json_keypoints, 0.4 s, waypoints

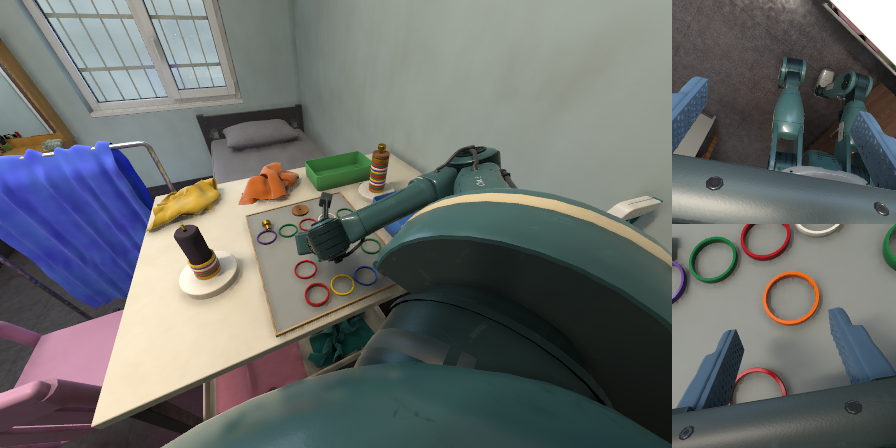R 390 -352 73, 57 -42 -71, -58 -81 0, 67. L 351 225 343, 0 0 -100, 0 -100 0, 110. Base. Head -50 41. Camera 84 -64 490, 49 -58 -65, -76 -65 0
{"right": {"points": [321.5, -302.1, 157.2, 415.7, -317.0, 72.4, 365.1, -387.3, 72.8]}, "left": {"points": [350.7, 224.9, 463.2, 350.6, 159.9, 343.2, 350.6, 289.9, 343.2]}, "base": [0.0, 0.0, 0.000], "head": [-0.868, 0.711]}

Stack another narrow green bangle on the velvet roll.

{"right": {"points": [302.4, -332.5, 150.4, 380.7, -387.0, 65.7, 304.6, -428.4, 66.3]}, "left": {"points": [350.6, 224.9, 463.4, 350.7, 159.9, 343.4, 350.6, 289.9, 343.4]}, "base": [0.0, 0.2, 0.000], "head": [-0.866, 0.711]}
